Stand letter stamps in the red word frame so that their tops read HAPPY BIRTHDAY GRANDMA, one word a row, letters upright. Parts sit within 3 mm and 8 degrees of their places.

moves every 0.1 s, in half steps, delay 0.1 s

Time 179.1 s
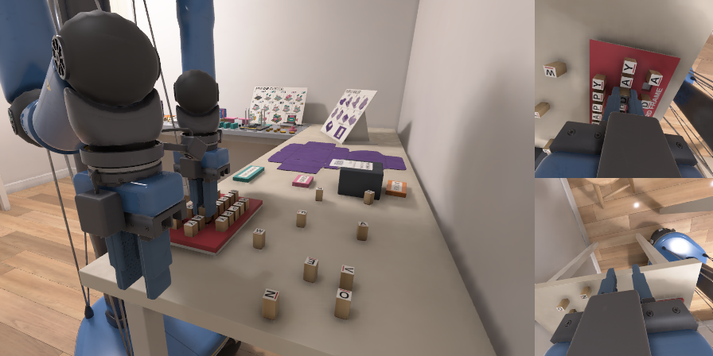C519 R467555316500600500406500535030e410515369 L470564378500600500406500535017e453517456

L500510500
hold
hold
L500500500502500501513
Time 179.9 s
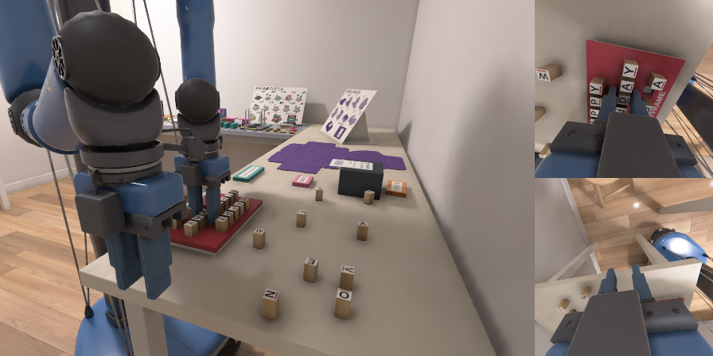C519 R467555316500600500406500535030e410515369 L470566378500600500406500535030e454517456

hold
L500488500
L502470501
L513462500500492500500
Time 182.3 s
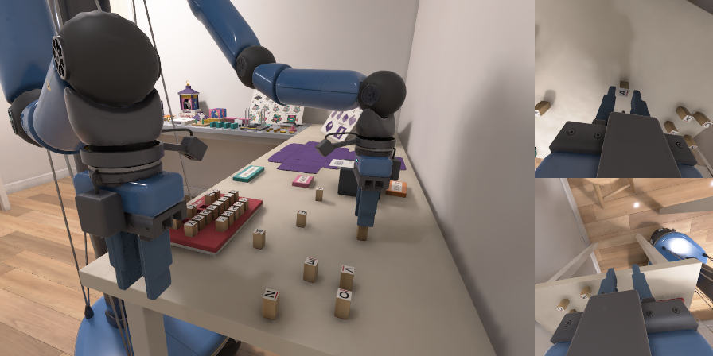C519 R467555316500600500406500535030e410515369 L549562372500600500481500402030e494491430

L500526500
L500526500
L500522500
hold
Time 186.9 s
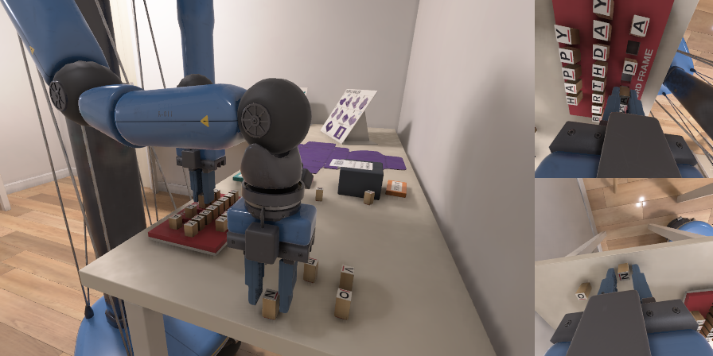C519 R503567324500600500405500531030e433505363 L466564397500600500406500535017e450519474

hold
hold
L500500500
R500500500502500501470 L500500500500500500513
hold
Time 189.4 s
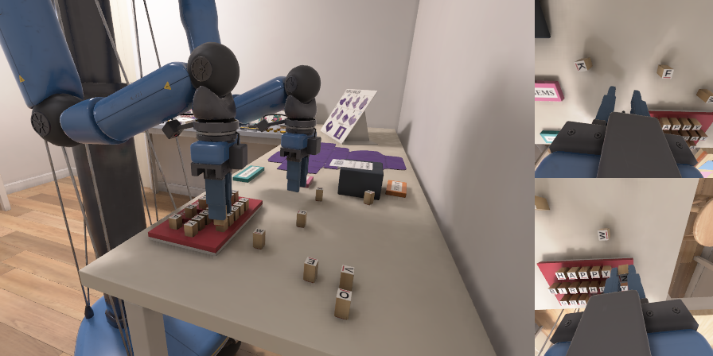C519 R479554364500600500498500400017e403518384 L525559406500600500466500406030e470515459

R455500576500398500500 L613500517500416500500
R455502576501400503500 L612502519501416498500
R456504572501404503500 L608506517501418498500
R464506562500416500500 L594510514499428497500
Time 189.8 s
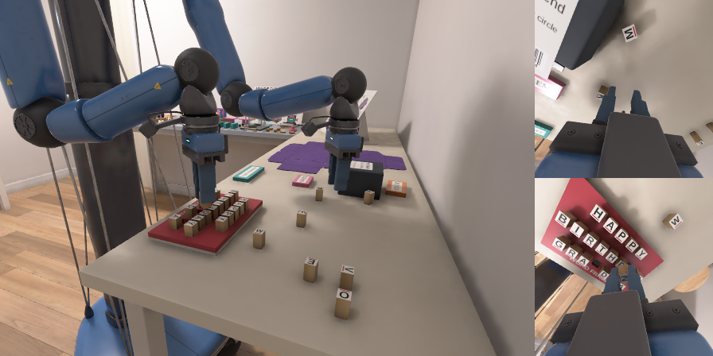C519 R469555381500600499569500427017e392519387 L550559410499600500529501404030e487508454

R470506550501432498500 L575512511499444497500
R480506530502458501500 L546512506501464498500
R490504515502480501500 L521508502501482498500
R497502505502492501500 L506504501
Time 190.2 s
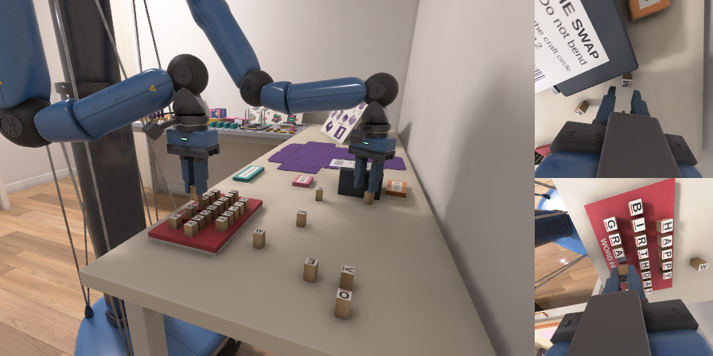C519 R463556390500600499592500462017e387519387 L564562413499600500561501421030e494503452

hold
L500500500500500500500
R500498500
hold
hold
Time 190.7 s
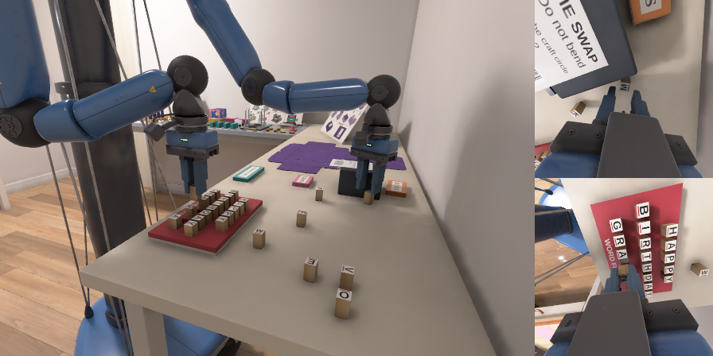C519 R463556391500600500594500465017e387519387 L565562413500600500563500422030e495502452

hold
R502514501 L505502503
R504530502 L508506506
R502534501498500499500 L506508505498498499500
R500532500 L502512501
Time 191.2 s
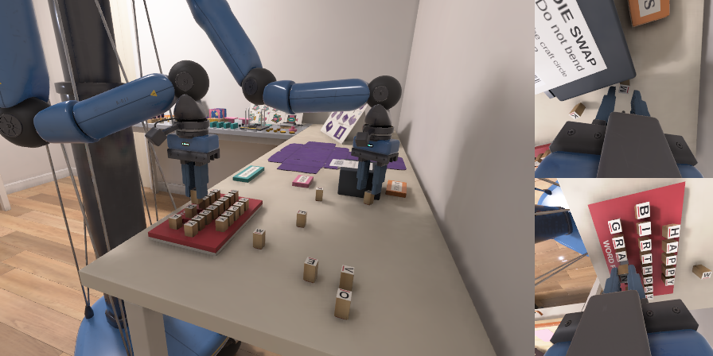C519 R464560391500600500594500465017e386519387 L566563413500600500563500422030e496502452

R498526499 L498516499500500500500
R498520499 L498518499
R500512500 L500514500
L500512500
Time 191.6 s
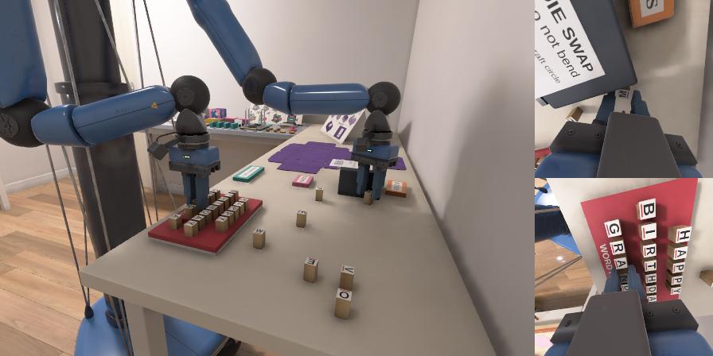C519 R463566391500600499594500465017e385519387 L566567414500600500563500423030e496502452

hold
hold
hold
R500498500500500500513 L499500502500500500470
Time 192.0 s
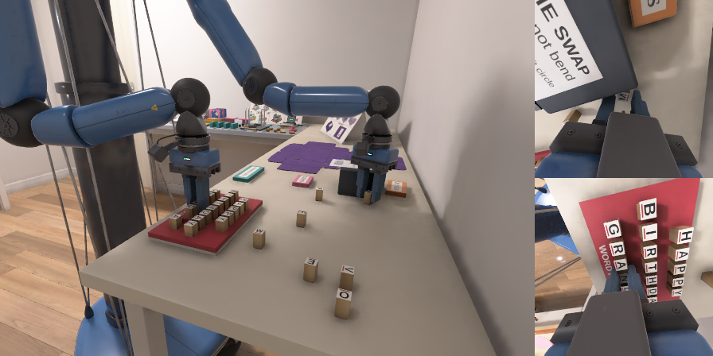C519 R464566391500600499594500465017e385519387 L566568413500600500563500423030e496502452

hold
hold
hold
hold
hold
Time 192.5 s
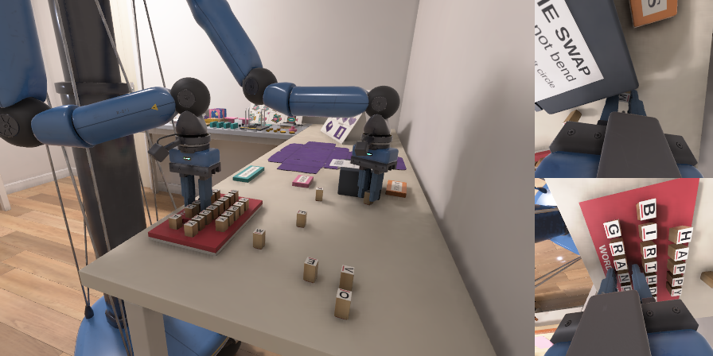C519 R464566391500600499594500465030e385519387 L566568414500600500563500423018e496502452

R498488499 L498486499
R498468499 L498462499
R496456494 L488448496500508500500
R492458485 L473450491500520500500
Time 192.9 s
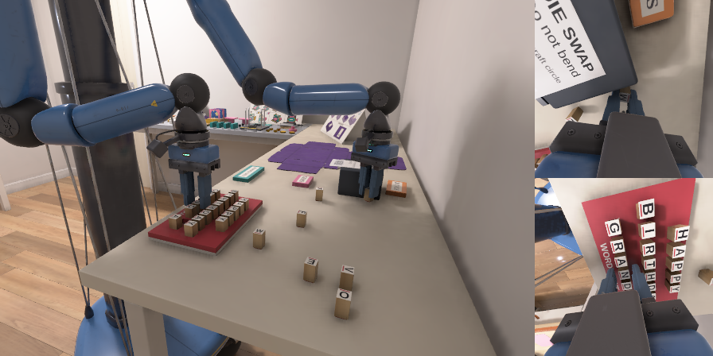C519 R464562391500600500594500465030e385519387 L566564414500600500563500423017e495502452

R485466468 L446460483500538500500
R478478451 L416474475502558501500
R471488438 L396486467502574501500
R470494431 L384494463500582500500
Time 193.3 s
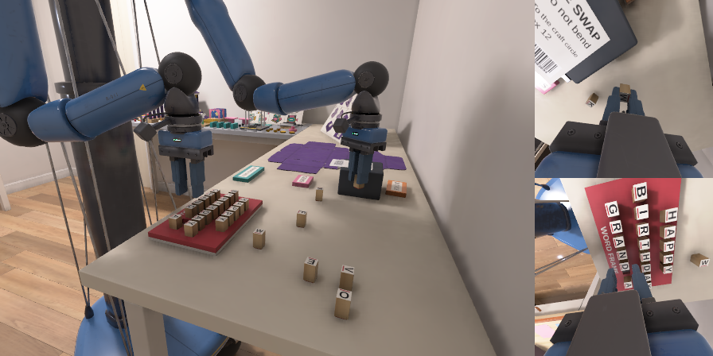C519 R461555384500600500594500465030e384519387 L554555410501600500539500408017e487507453

R469498428500500500500 L380500463499584502500
R469500428 L380502463501586503500
R469500428 L381502461501586503500
R469500428 L381502461500586500500
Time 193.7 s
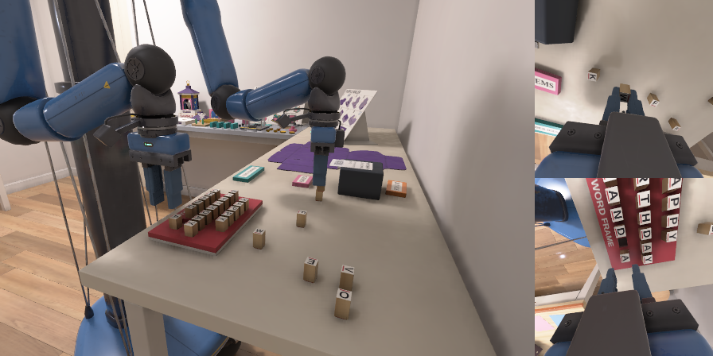C519 R453554366500600501594500465030e380519391 L525554401500600500469500405017e469515457

R469500428 L381500461500586500500
R469500428 L380500463501586503500
R468500427 L380502463501586503500
R469502428 L381502461499584502500
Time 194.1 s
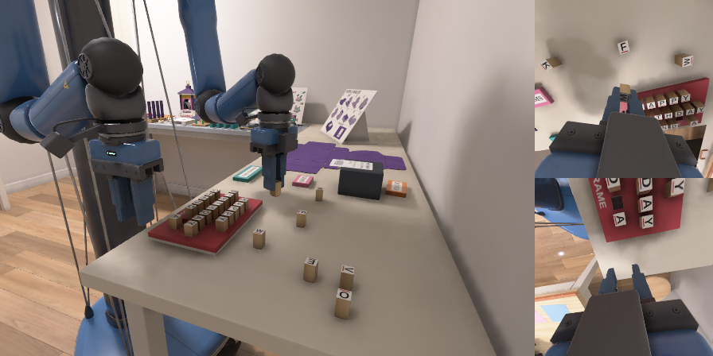C519 R446554351500600501594500465030e382519393 L499555393500600500417500444017e459517459

R470500426 L381502461499584502500
R470500426 L381502461499586502500
R473500434 L390504464500578500500
R476500445 L407508470500566500500
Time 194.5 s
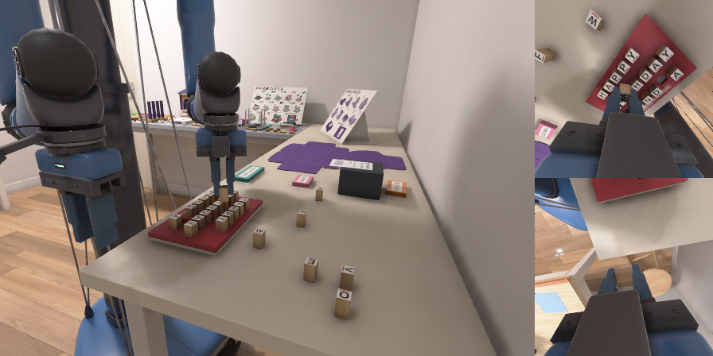C519 R440554337500600500594500465030e386519391 L476555386500600500400500498017e454517460

R483500460 L435508478499548502500
R491500478 L464506486499526502500
R497498492 L485502494499510502500
R501498498
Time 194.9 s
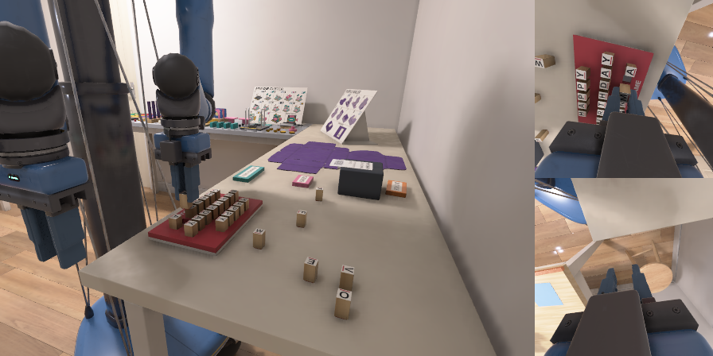C519 R436555327500600500594500465030e389519388 L460556381500600500406500535017e451517458

hold
R500500500 L500500500
hold
hold
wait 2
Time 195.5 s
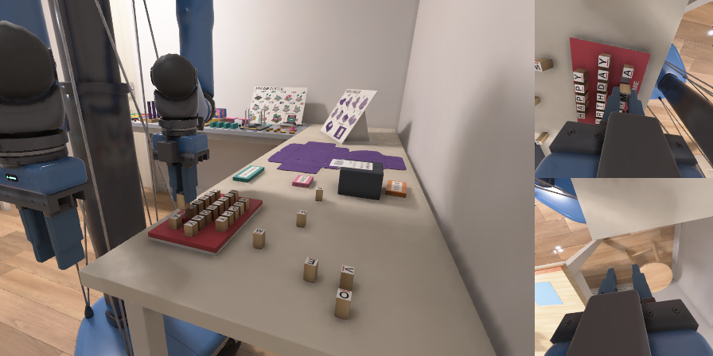C519 R436554327500600500594500465030e390519388 L460556381500600500406500535017e451517458

L496514498
L496530495
L497534496
L498530499
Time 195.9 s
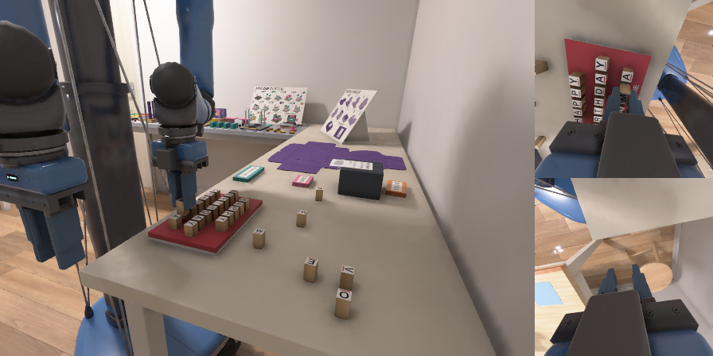C519 R436554327500600500594500465030e390519388 L459561380500600500406500535017e451517458

L500526500
L499530502
hold
L498530504
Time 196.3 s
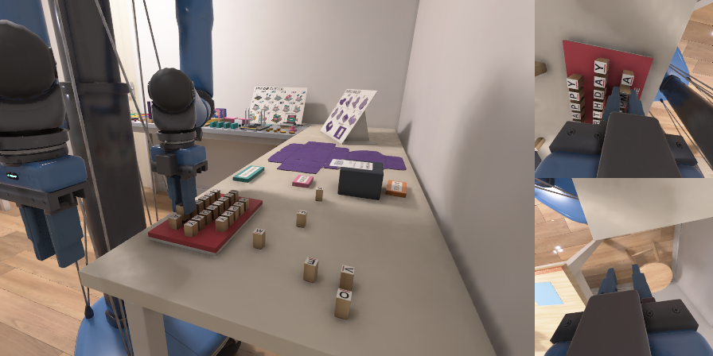C519 R435554328500600500594500465030e390519388 L460562380502600499406502535017e451517458

hold
hold
L498504504
L501480503
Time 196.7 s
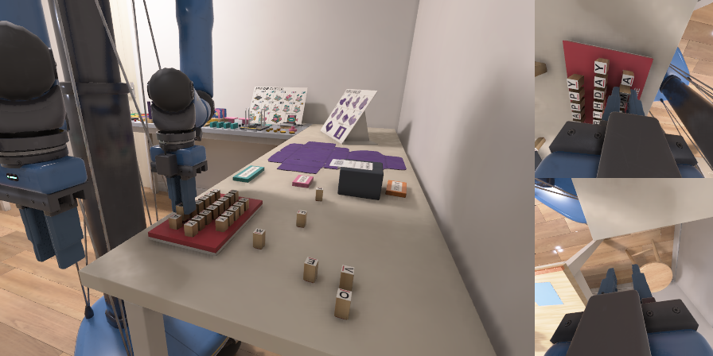C519 R435554328500600500594500465030e389519388 L459562380502600500406502535017e451517458

L506462496501500503500
L511458488
L523474476
L538486461
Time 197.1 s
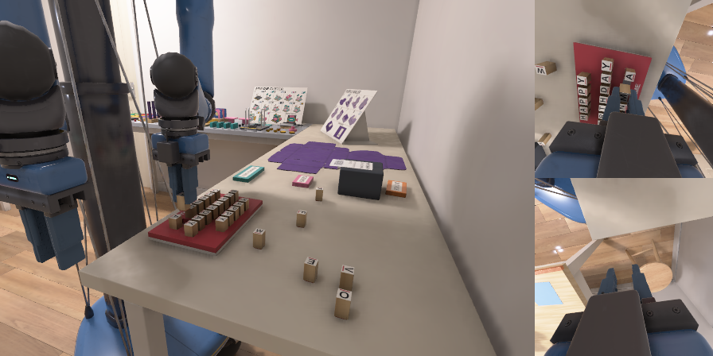C519 R436554327500600500594500465030e390520388 L461555378500600500406500535017e451517456

L551494448
L556500443
L550506451
L538510461
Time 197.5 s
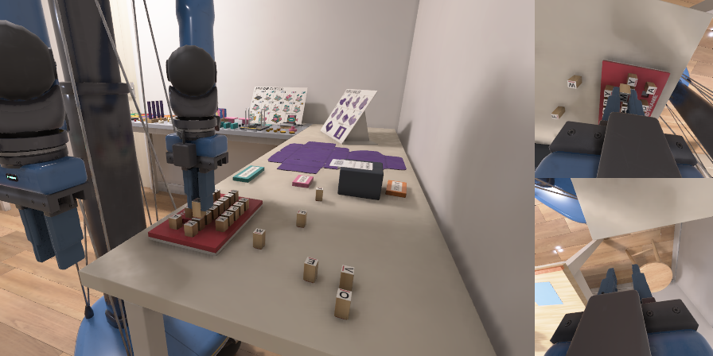C519 R436554327500600500594500465030e390519388 L472555367499600501406499535017e456513445

L523518478
L509526491
L503528499
L500528500
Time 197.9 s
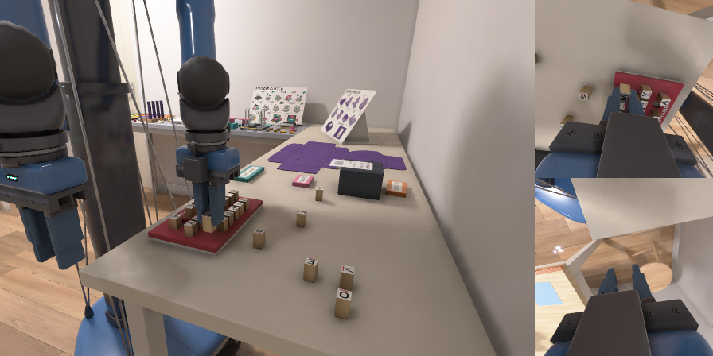C519 R436554327500600500594500465030e390519388 L477560363500600500406500535017e458511440

L500522500
L500512500
hold
hold
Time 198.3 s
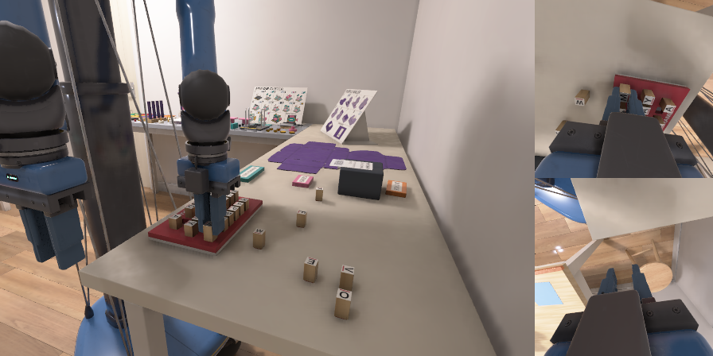C519 R436554327500600500594500465030e390519388 L477563363500600500406500535017e458511440

L500500500
hold
hold
L500500500500500500513
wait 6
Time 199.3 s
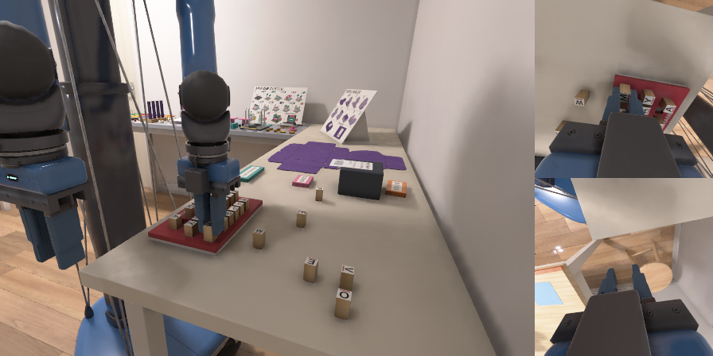C519 R436554327500600500594500465030e390519388 L477563363500600500406500535018e458511440

hold
hold
L497498496
L496498494
L496500494
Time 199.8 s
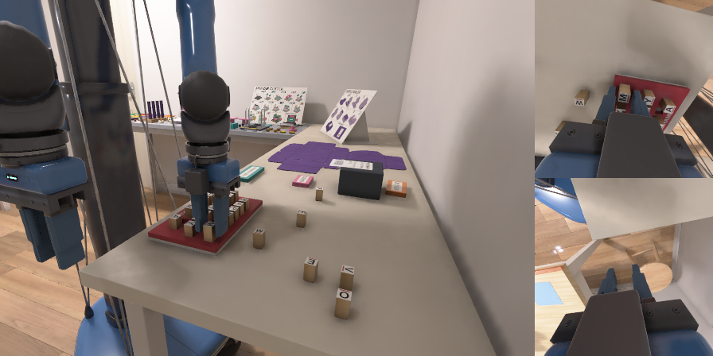C519 R436554327500600500594500465030e390519388 L476563362500600500406500535030e458510439

hold
L499500497
hold
hold
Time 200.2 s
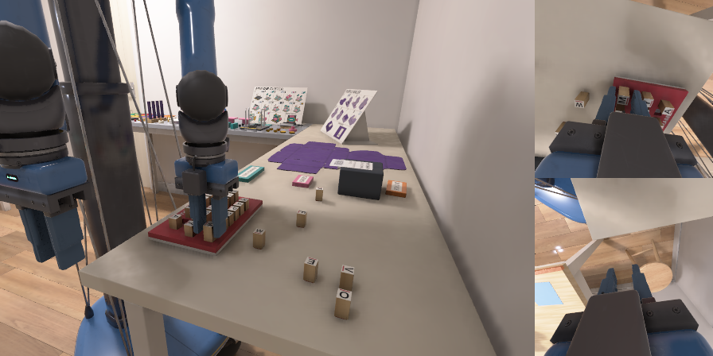C519 R436554327500600500594500465030e390519388 L476563361500600500406500535030e458510439

hold
L499500502500500500470
hold
hold
hold
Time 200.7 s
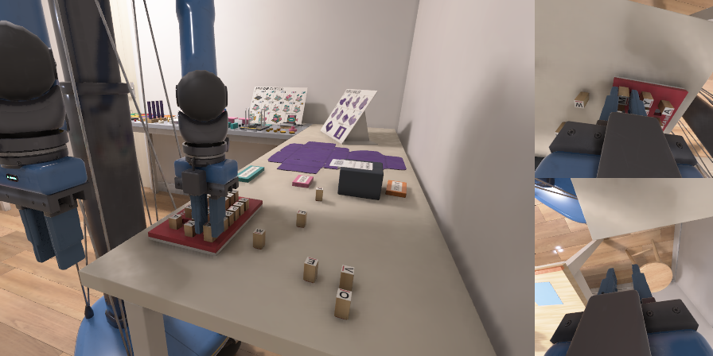C519 R436554327500600500594500465030e390519388 L476563361500600500406500535018e458510439

hold
hold
L500486500
L500464500
L494456508
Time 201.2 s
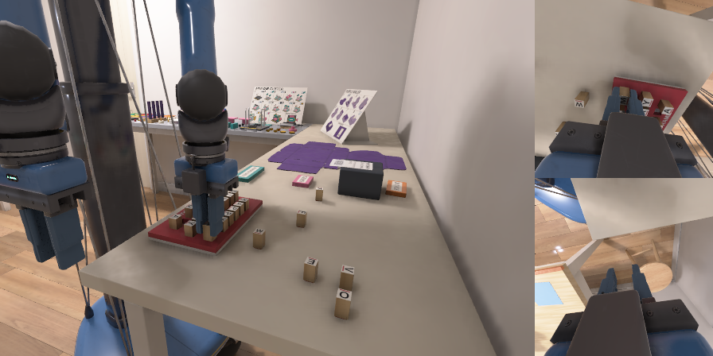C519 R436554327500600500594500465030e390519388 L476561361500600500406500535017e458510439

L481464519
L463480537
L448492554
L442502560
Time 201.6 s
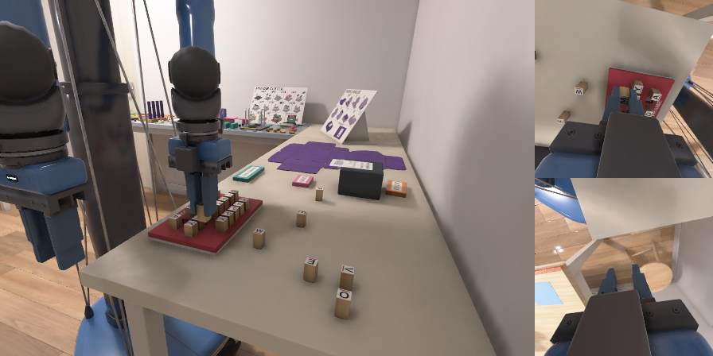C519 R436555327500600500594500465030e390519388 L470555367500600500406500535017e455514446

L444506557
L458508543
L476508526
L490506511
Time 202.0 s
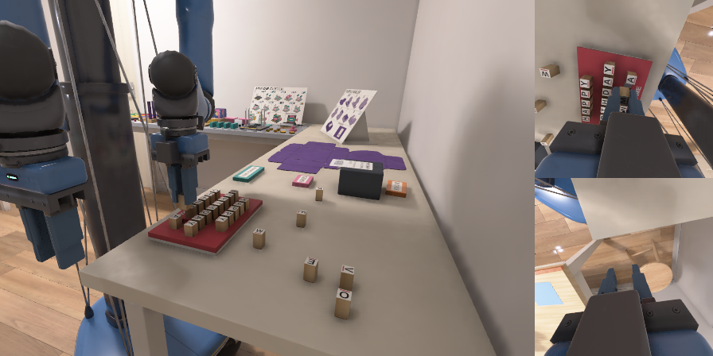C519 R436554327500600500594500465030e390519388 L460556378500600500406500535017e451516455

hold
hold
hold
hold
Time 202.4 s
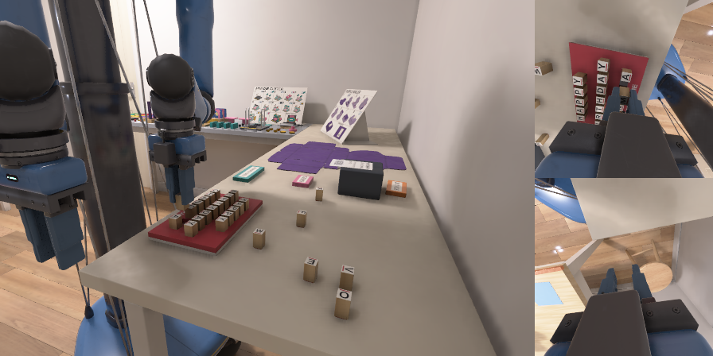C519 R436554327500600500594500465030e390519388 L459557379500600500406500535017e451517456

hold
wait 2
L498514499
L498528499
L500534500
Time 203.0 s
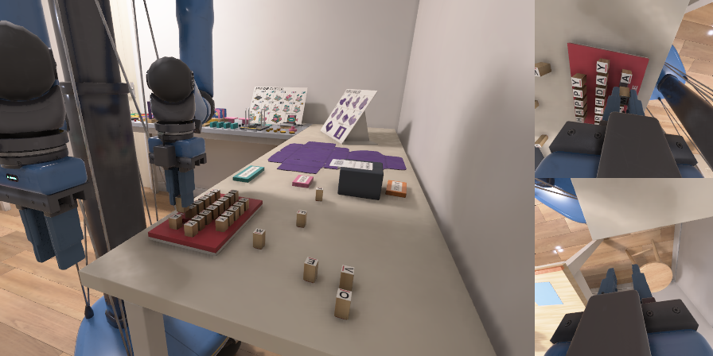C519 R436554327500600500594500465030e390519388 L459560379500600500406500535017e451517457

L499532502
L499526502
L500518500
L500510500500502500500
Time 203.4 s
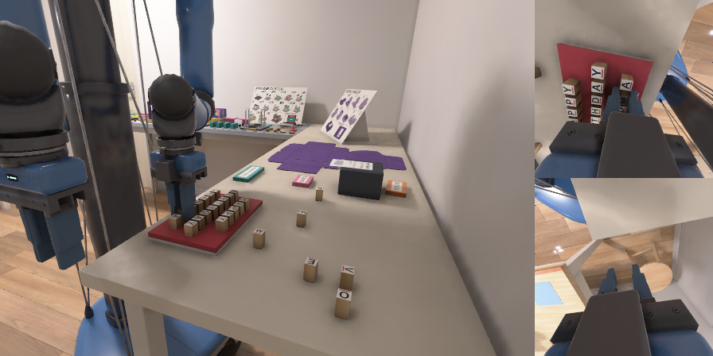C519 R436554327500600500594500465030e390519388 L459565379500600500406500535017e451517458

hold
hold
L499500502500500500513
hold
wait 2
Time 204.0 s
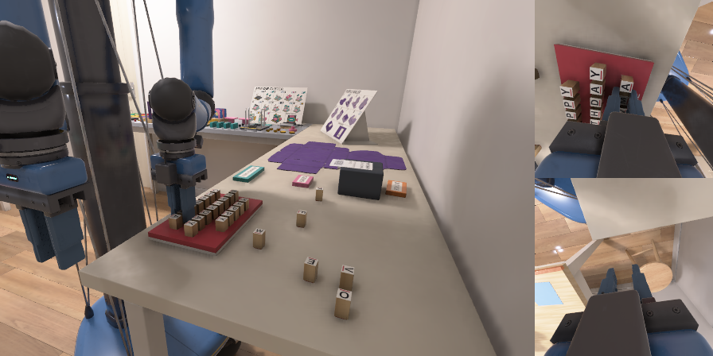C519 R436554327500600500594500465030e390519388 L459566379500600500407500536017e451517458

hold
hold
L501496498
L500478500
L502458505500498500500
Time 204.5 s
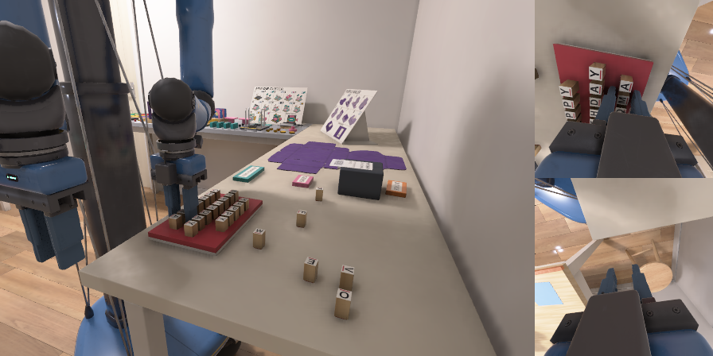C519 R436554327500600500594500465030e390519388 L459566379500600500407500536030e451517458

L507454522500494500500
L514462543500488500500
L525474578500480500500
L534484609500472500500
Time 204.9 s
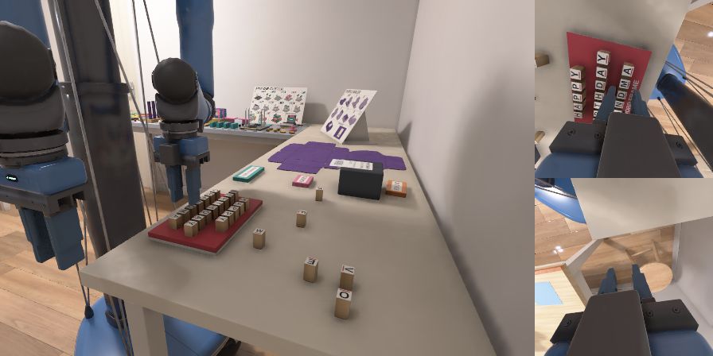C519 R436555327500600500594500465030e390519388 L461556386500600500404500529030e451519465

L539492626500468500500
L542498634501466498500
L543502635503464499500
L541502631502466501500
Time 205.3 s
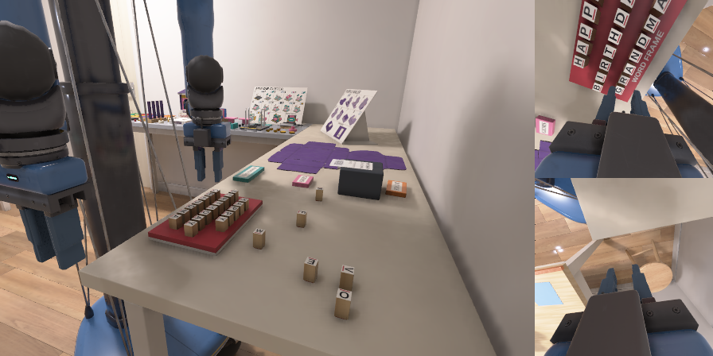C519 R436554327500600500594500465030e390519388 L469555410500600499400500509030e447519484

L534500614501470498500
L528500591501476498500
L517502558503486499500
L510502530503492499500
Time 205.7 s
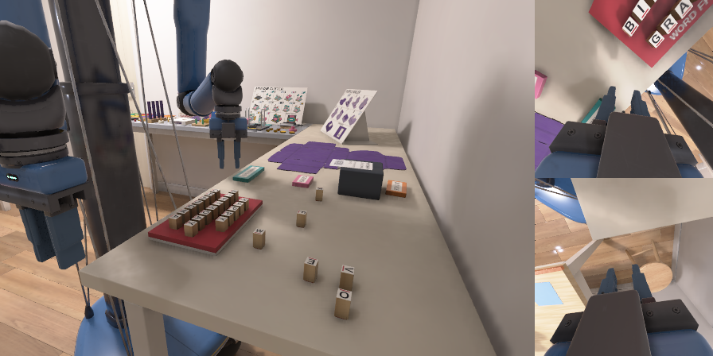C519 R436554327500600500594500465030e390519388 L477555435500600499401500486030e434515500

hold
hold
hold
hold
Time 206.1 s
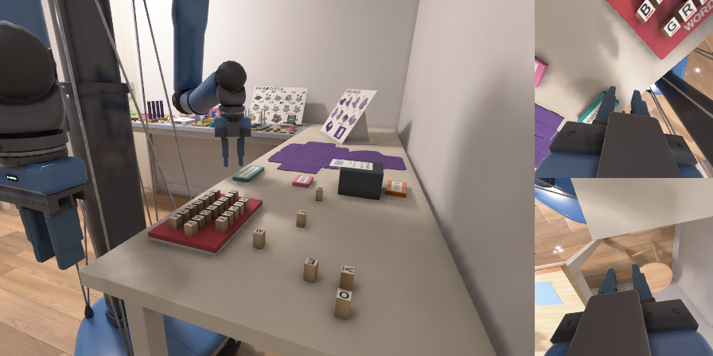C519 R436554327500600500594500465030e390519388 L478555438500600500402500482030e432515501

hold
hold
hold
hold
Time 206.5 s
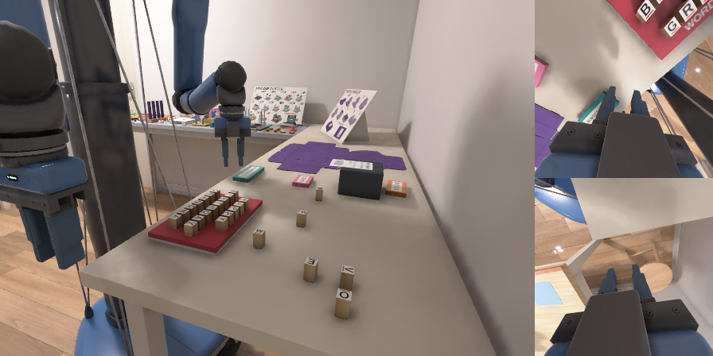C519 R436554327500600500594500465030e390519388 L478555438500600500402500482030e432515501

hold
hold
hold
hold
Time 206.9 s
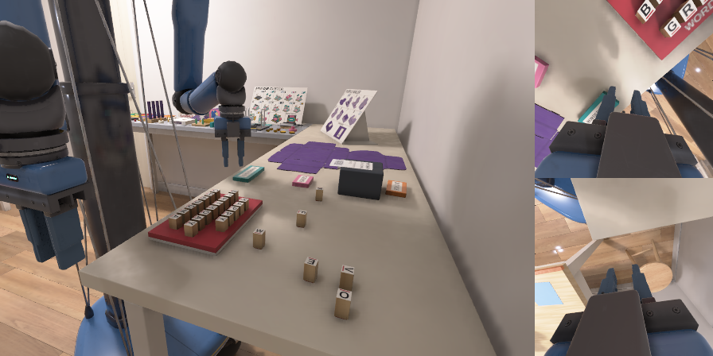C519 R436554327500600500594500465030e390519388 L478555438500600500402500482030e432515501

done
